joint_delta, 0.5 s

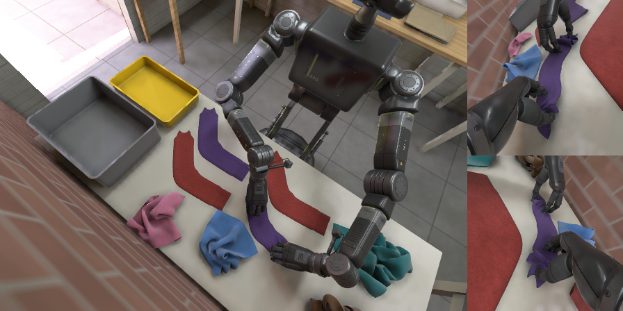R joints 60 13 -66 84 40 -65 25, 538 52 17, 0 1 -100, 79 61 1, 50, tips 16 22 126, 20 84 127, 4 90 125, -12 94 122, -28 95 107. L joints 71 25 -53 34 94 -76 -77, 629 243 17, 0 -1 -100, -27 96 -1, 49, tips 16 -23 126, 20 -84 127, 4 -90 125, -12 -93 122, -28 -94 107. Torso joints 266. Base. Camera 804 53 892, -38 -20 -90, -59 80 7

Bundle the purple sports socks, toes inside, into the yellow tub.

R502491500483500507495471t500511496i500486497m500484499r500486500l500489503 L498495500504497504507463t501487494i500519496m500520499r500514500l499511501 B500500500
